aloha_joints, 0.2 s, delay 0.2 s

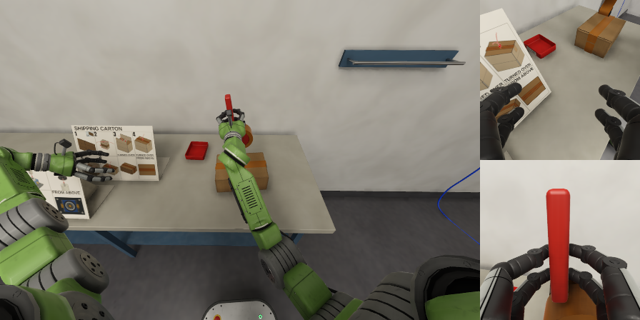R joints -27 2 54 75 -22 -55 124, 708 2 389, 100 2 0, 2 -99 13, 15, tips 18 -16 145, 18 15 145, -18 15 146, -18 -16 146. L joints 50 57 29 16 107 -139 53, 594 513 245, 46 -64 -61, -81 -59 0, 100, tips 18 58 147, 18 -58 146, -18 -58 147, -18 58 147. Torso joints 722. Base. Head -3 44. Camera 117 -1 713, 72 -4 -70, -5 -100 0
[0.877, 0.986, 0.498, 0.287, 1.860, -2.419, 0.931, 0.79, 0.018, 0.058, 0.147, 0.018, -0.058, 0.146, -0.018, -0.058, 0.147, -0.018, 0.058, 0.147, -0.473, 0.042, 0.936, 1.314, -0.378, -0.964, 2.157, 0.12, 0.018, -0.016, 0.145, 0.018, 0.015, 0.145, -0.018, 0.015, 0.146, -0.018, -0.016, 0.146, 0.722, 0.000, 0.000, 0.000, -0.054, 0.767]

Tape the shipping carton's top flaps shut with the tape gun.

[0.878, 0.986, 0.498, 0.287, 1.860, -2.419, 0.931, 0.79, 0.018, 0.058, 0.147, 0.018, -0.058, 0.146, -0.018, -0.058, 0.147, -0.018, 0.058, 0.147, -0.238, -0.093, 1.011, 1.405, -0.084, -0.902, 1.962, 0.00, 0.018, 0.018, 0.124, 0.019, -0.027, 0.117, -0.018, -0.027, 0.118, -0.017, 0.030, 0.113, 0.723, 0.000, 0.000, 0.000, -0.054, 0.767]
